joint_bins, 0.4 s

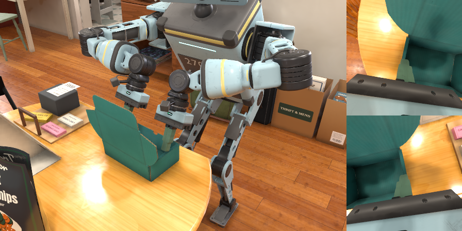R joints 122 22 -91 108 -120 91 89, 545 -54 88, 46 -6 -88, -5 -100 4, 0. L joints 138 36 -109 113 -112 71 79, 565 148 86, 46 2 -89, -5 -100 -5, 0. Torso joints 302. Base. Camera 1184 651 690, -68 -52 -52, -61 80 0

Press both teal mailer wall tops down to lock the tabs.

122 127 124 124 121 123 127 0 120 126 125 124 121 124 130 0 128 128 128 128
